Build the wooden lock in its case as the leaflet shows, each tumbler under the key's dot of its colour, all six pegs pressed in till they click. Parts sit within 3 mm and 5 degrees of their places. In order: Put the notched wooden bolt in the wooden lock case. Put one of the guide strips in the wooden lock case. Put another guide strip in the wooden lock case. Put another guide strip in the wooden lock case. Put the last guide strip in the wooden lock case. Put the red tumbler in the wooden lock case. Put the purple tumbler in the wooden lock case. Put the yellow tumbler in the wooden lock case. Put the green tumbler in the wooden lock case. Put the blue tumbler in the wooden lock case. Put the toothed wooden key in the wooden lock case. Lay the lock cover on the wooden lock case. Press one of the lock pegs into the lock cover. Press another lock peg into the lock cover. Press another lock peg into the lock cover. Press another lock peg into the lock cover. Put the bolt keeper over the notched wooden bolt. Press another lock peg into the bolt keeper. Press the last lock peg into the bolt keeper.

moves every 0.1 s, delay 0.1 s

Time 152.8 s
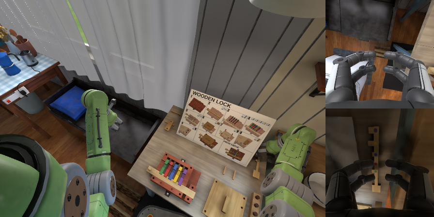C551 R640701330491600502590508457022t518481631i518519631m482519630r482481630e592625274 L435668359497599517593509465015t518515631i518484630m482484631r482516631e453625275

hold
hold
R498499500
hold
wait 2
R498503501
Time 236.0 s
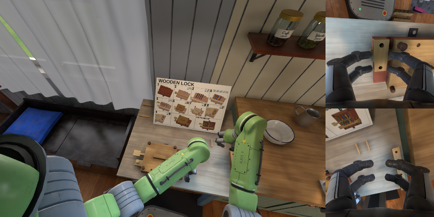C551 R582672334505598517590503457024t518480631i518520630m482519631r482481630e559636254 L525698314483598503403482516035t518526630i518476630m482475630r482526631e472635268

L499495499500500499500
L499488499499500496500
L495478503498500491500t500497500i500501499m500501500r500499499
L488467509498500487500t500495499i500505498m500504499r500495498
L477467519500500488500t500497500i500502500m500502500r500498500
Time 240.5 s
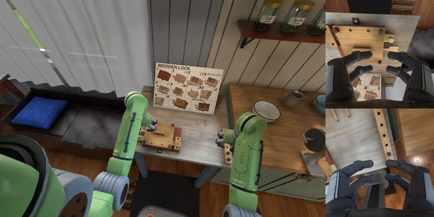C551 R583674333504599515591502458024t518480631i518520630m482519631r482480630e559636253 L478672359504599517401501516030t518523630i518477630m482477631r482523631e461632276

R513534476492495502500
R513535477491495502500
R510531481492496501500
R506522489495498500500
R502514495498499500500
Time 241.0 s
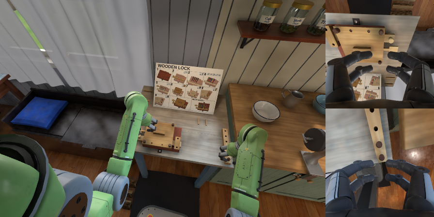C551 R588691322500600501594500465024t518480631i518520630m482520631r482480630e560638251 L478672360504598517401501516030t518523630i518477630m482477631r482523631e461632276

R500506497
R499501498
hold
hold
hold
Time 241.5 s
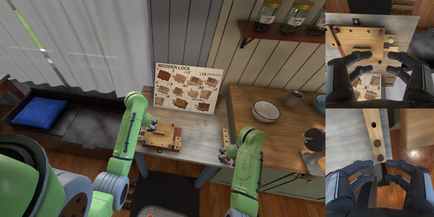C551 R589694322500600500594500466024t518480631i518520630m482520631r482480630e560639250 L478672360504598517401501516030t518523630i518477630m482477631r482523631e461632276

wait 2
R501506499
R502513499
R502515499
R501512499t500503500i500498500m500497500r500503500
R500507499t500505500i500496500m500495500r500505500
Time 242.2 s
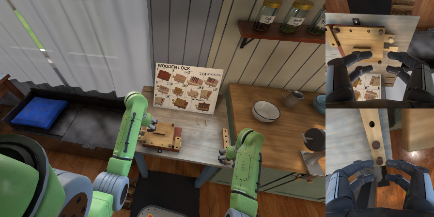C551 R589699322500600500594500466023t518480631i518520630m482520631r482480630e560640250 L478672359504598517401501516030t518523630i518477630m482477631r482523631e461632276

R499501499501500500500t500505500i500496500m500495500
R499499499i500496500m500495500r500505500
Rt500503500i500496500m500495500r500505500
Ri500495500
Rt500501498i500495498m500495497r500504498
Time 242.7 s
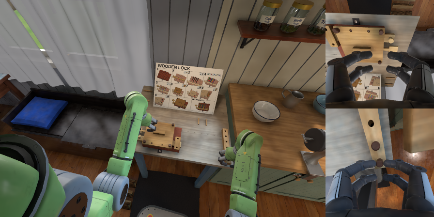C551 R589700322500600500594500466013t518486631i518515631m482513631r482487631e560640250 L478672359504598517401501516030t518523630i518477630m482477631r482523631e461632276

Rt500508494i500485491m500486491r500513491
R500499499t500514490i500478484m500479485r500521485
R500492499i500480487m500484489r500516489
R499483499t500514492i500480488m500487492r500514492
R497469500t500512494i500482490m500489494r500512494
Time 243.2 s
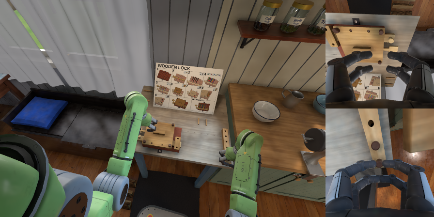C551 R589699322500600500594500466011t518487629i518513629m482505626r482494626e560640250 L478672359504598517401501516030t518523630i518477630m482477631r482523631e461632276

R491460503t501510495i500484491m500491496r500510495
R473470511499501500500t501508496i500486493m500493497r500507497
R455486520499502500500t500506497i500489494m500495498r500505498
R447496524500502500500t500505498i500491496m500498499r500502499
R445499524500502501500t500504498i500493497m500499500r500501500
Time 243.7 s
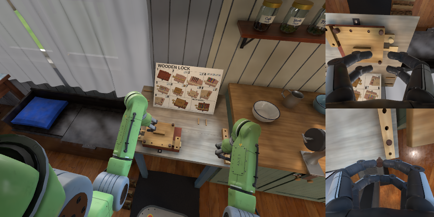C551 R578685327501600500593499465010t519487630i518513630m482505627r482494628e558636253 L478672360504598517401501516030t518523630i518477630m482477631r482523631e461632277

R445500523500502501500t500503499i500494498m500501501r500499500
R445499523500502501500t500502499i500495498m500501501
R445499523500502501500i500496498m500502501r500499501
R446498523501502501500t500502499r500499501
R447498522501502501500
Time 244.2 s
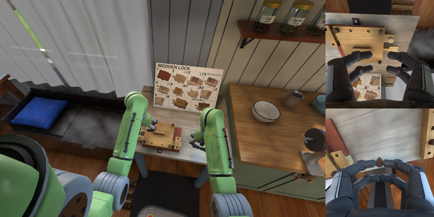C551 R549685339501600499592499461012t519486631i518514631m482507629r482492629e552635264 L478672359503598517401501516030t518523630i518477630m482477631r482523631e461632276

R450500521501502501500
R458503518
R469506513501501501500
R483509507t500503498m500499500r500500499
R494509502
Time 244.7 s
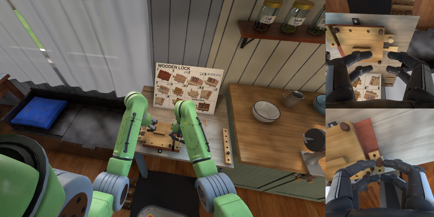C551 R525686350501600499591499458012t519486631i518514631m482508629r482492629e543631275 L479672359504598517401501516030t518523630i518477630m482477631r482523631e462632276

R500505499
Rt500504498i500495497m500499499r500501499
R501500499i500494497m500498499r500502500
hold
Rr500502500
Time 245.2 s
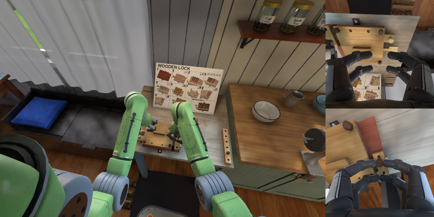C551 R523689351500600500591500458011t519486631i518513630m482507629r482492628e542631276 L478672359504598517401501516030t518523630i518477630m482477631r482523631e461632276

hold
Rm500499499r500501499
hold
Rt500503499i501495498m500500499r500499500
Rm500501500
Ri501495498
Rt500503498i501495498
hold
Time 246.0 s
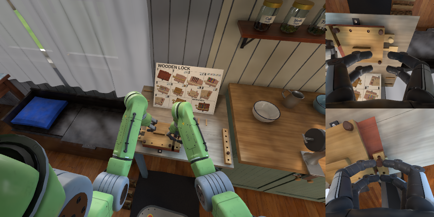C551 R523689351500600500591500458012t519486631i518513630m482507628r482492629e543631276 L479672359504598517401501516030t518523630i518477630m482477631r482523631e461632276

hold
Rt500504498m500499500r500501500
R501499498i501494497m500498499r500502499
Ri501494497
Ri501494497
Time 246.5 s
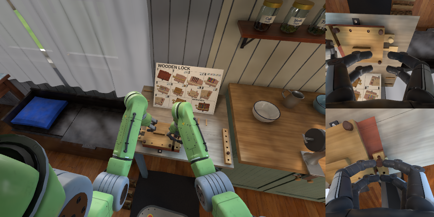C551 R523689351500600500591500458011t519486631i518513630m482507628r482493628e543631276 L479672359504598517401501516030t518523630i518477630m482477631r482523631e461632276

R500499499i501494498m500499500r500501500
hold
R500500499500501501500
R499500500500501504500t500503498i501495497r500500499
R499501500501500504500i501496497m500501500r500499500
R500503500i501496498
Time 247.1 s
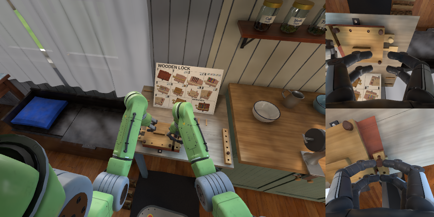C551 R523689351497600500590502457011t519486631i518513631m482507628r482493629e543632276 L479672359504598517401501516030t518523630i518477630m482477631r482523631e461632276

R501505499i501496498
R501505499t500504498i501494498m500499500r500501500
R501504499i501493497m500498499r500502499
R501502499t500505498i501493497m500497499
R502502499t500509495i501487493m500492495r500509495
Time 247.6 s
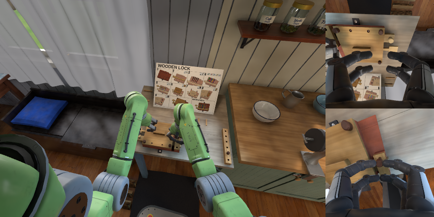C551 R523692351496600501591504458011t519486631i518513630m482507628r482492629e543632276 L479672359504598517401501516030t518523630i518477630m482477631r482523631e461632276

R501505499t500515490i501478486m500484489r500517489
R500506499t500519487i501473480m500479484r500521484
R500506499i501473480
R500507499t499519487i501471479m500479484r500521484
R500508499i501471479
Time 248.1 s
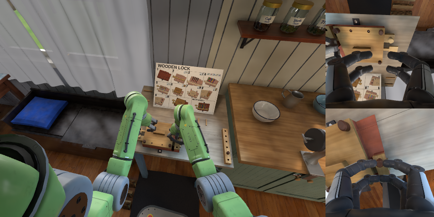C551 R523694352496600501590504458010t519488630i518514630m482505627r482495627e543633276 L478672360504598517401501516030t518523630i518477630m482477631r482523631e461632276

R500509498i501471479
R500511498
R500512497
R500511498
R500509498
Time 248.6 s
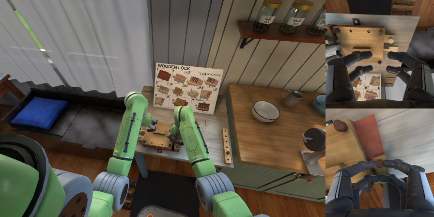C551 R523696352496600502590504458010t517487630i518514630m482505627r482495628e543633276 L479672360504598517401501516030t518523630i518477630m482477631r482523631e461632277

hold
R500506498
R500502497
R500499497
R499497498
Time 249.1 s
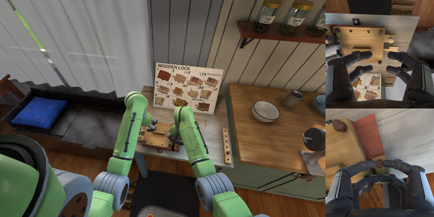C551 R523696352496600502590504458010t517487630i518514630m482505627r482494628e543633276 L479672360504598517401501516030t518523630i518477630m482477631r482523631e461632276

R499496498
hold
R500497498500500501500
hold
hold
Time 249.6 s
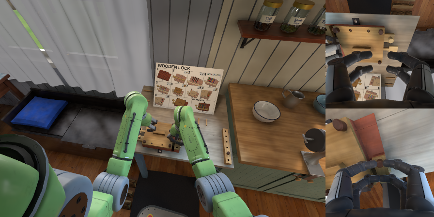C551 R523696351496600500591504458010t517488631i518514631m482505627r482494628e543633275 L478672359504598517401501516030t518523630i518477630m482477631r482523631e461632275

hold
Rt501510494i500483491m500488493r500512493
Rt500501500i500499500m500499500r500501500
Rt500499500i500501500m500501500r500499500
Rt500498500i500502500m500501500r500499500
Rt500498499i500502499m500502499r500498499
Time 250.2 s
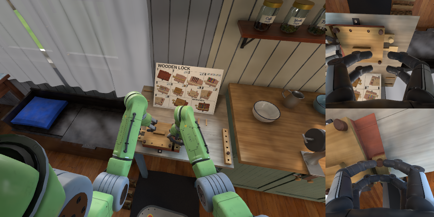C551 R523696351496600500590504458012t517486632i518515632m482506628r482493629e544633275 L478672359504598517401501516030t518523630i518477630m482477631r482523631e461632276

Rt500497499i500502499m500502499r500498499
Rt500493499i500506499m500510501r500490501
Rt501496500i500505500m500511502r500490502
Ri500502500r500491502
Rm500505502
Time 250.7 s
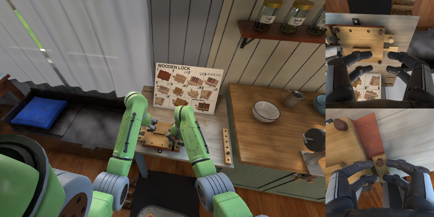C551 R523696351496600500590504458025t518480631i518520631m482516629r482484629e544633276 L479672359504598517401501516030t518523630i518477630m482477631r482523631e461632276

hold
hold
R500494499500500499500m500501500r500499501
R500486499500500498500
R510481496500499497500m500501500
R527481490500496497500r500499500
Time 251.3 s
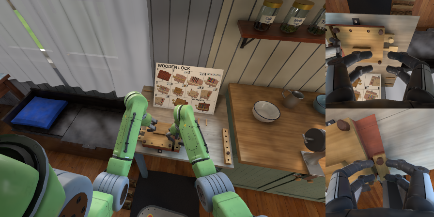C551 R523693351497600501591503458023t518480631i518520631m482519631r482481631e543632276 L479672359504598517401501516030t518523630i518477630m482477631r482523631e461632276

R544486485500493498500
R555494481499492499500
R561499480499492500500
R562500480499491500500
R562500480499491499500
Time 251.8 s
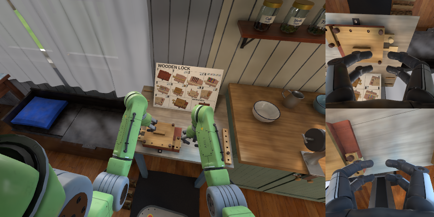C551 R546687344499600501595501468023t518480631i518520631m482520631r482480631e551635267 L478672359504598517401501517030t518523630i518477630m482477631r482523631e461632276

R561500480500491499500
R560500480500491499500
R559500480500491499500
R552504482499492499500
R541510486499494499500
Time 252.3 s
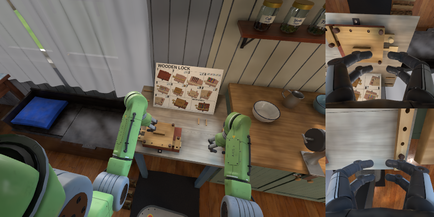C551 R579687333499600501599501485023t518480631i518520631m482520631r482480631e560635259 L478672359504598517401501517030t518523630i518477630m482477631r482523631e461632276

R527514491500496499500
R512514496
R503509498
hold
R499500499
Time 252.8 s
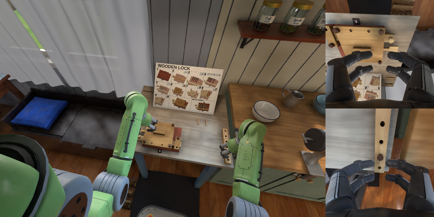C551 R591693329499600500600501491023t518480631i518520631m482520631r482480631e563636258 L478672359504598517401501516030t518523630i518477630m482477631r482523631e461632276

hold
hold
hold
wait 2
R501506500
R502513501
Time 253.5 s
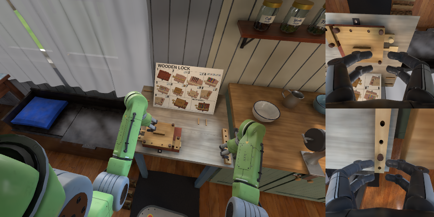C551 R591694330500600500600500491023t518480631i518520631m482520631r482480631e563636258 L478672359504598517401501516030t518523630i518477630m482477631r482523631e461632276

R501515500500500499500
R500513499t500503500i500497500m500497500r500503500
R500507499t500505500i500495500m500495500r500505500
Rt500505500i500495500r500505500
Rt500504500i500495500m500495500r500505500
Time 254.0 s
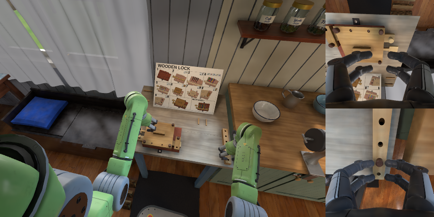C551 R592700330500600500600500491019t518483631i518518631m482518631r482482631e563637258 L478672359504598517401501516030t518523630i518477630m482477631r482523631e461632276

Rt500503500i500495500m500495500r500505500
Rt500501498i500495497m500495498r500505498
Rt500508493i500484490m500486491r500514491
Rt500514489i500476482m500479484r500521484
R500498500t500514491i500479486m500483488r500517488
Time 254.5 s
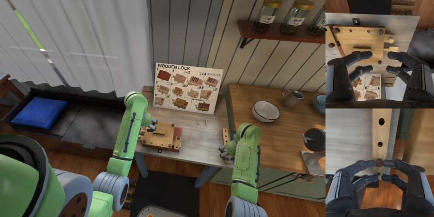C551 R592700330500600500600500491011t518486630i518513630m482509628r482491628e563637258 L478672359504598517401501516030t518523630i518477630m482477631r482523631e461632276

R500491499t500515492i500478487m500486492r500514492
R498481499500499500500t500513493i500480488m500489494r500512494
R493467500500498500500t500511494i500482489m500490495r500510495
R484458501500495500500t500509495i500484491m500493497r500507496
R464471504500490501500t500507496i500488493m500496498r500504498
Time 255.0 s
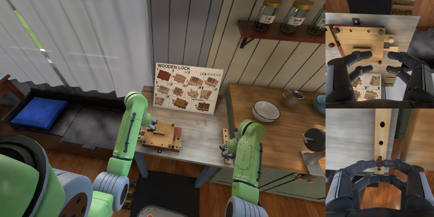C551 R591692330501600500600499493010t518487630i518513630m482505626r482494627e562636258 L478672359504598517401501516030t518523630i518477630m482477631r482523631e461632276

R445489506499484501500t500505497i500490495m500498499r500502499e486500500
R437498507499481500500t500504498i500492496m500500501r500501500e484503501
R436500507499481500500t500503499i500493497m500501501r500499501
R436500507500481501500i500494497m500501501
R436500507500481501500r500499500
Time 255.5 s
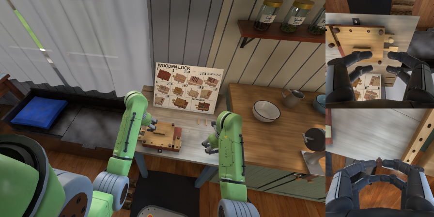C551 R564684333501600500598499521011t518486631i518513631m482507628r482493628e556634258 L479671359504598517401501516030t518523630i518477630m482477631r482523631e461632276

R437500506500481501500m500501500
R439500506500482501500t500503498i500495498
R447503505500484501500
R459506504500488501500t500504498
R477509502500493502500t500505497i500493496m500499499r500501499
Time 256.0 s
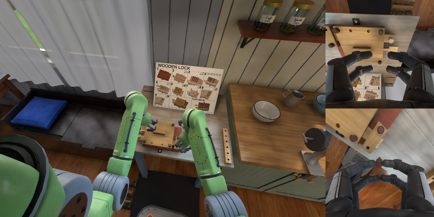C551 R530685338501600499584499554012t518485631i518513631m482508628r482492628e546633264 L479672359504598517401501516030t518523630i518477630m482477631r482523631e462632276

R491510500m500498499r500502499
R498506499501499501500i500492496
Rt500506497m500498499r500502499
Rm500498499
hold
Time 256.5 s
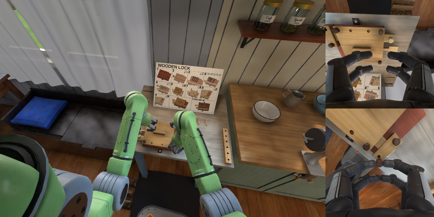C551 R525689338500600500582500558011t518486630i518513631m482507628r482493628e545634264 L479672359504598517401501516030t518523630i518477630m482477631r482523631e461632276

Rt500505497
hold
Rt500504498m500499500r500501500
hold
Ri500493497
hold
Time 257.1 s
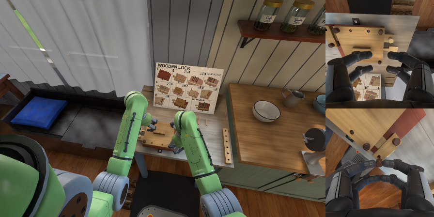C551 R525689338500600500582500558011t518486631i518513631m482507628r482493628e545634264 L479671359504598517401501516030t518523630i518477630m482477631r482523631e461632276

hold
R499501499i500494497m500500499r500499500
R499503499m500501500
R499504499
R500504499i500493497m500499500r500501500
R501505499i500492496r500502499
R501505499t500505497m500498499
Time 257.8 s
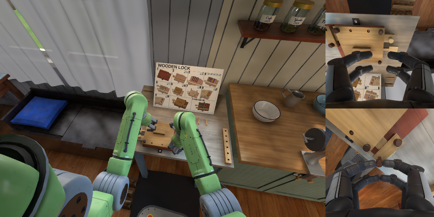C551 R525690338500600500582500558011t518486631i518513631m482508628r482492628e545634264 L479672359504598517401501516030t518523630i518477630m482477631r482523631e461632276

R501503499t500505498
Rt500507497i500490495m500496498r500504498
R501504498t500512493i500482489m500488493r500512493
R501507498t500518488i500474481m500481486r500519486
R501507498t500518488i500473480m500480485r500520485
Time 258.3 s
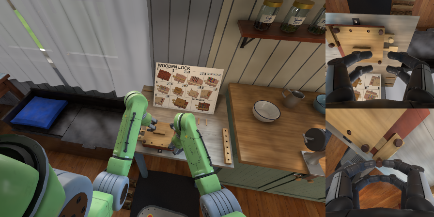C551 R525692338500600500582500558010t518486630i518513630m482506627r482494627e545635264 L479672359504598517401501516030t518523630i518477630m482477631r482523631e461632276

R500506499t500520487i500471479m500480485r500521485
R500507499
R501508498
R501510498
R501513498
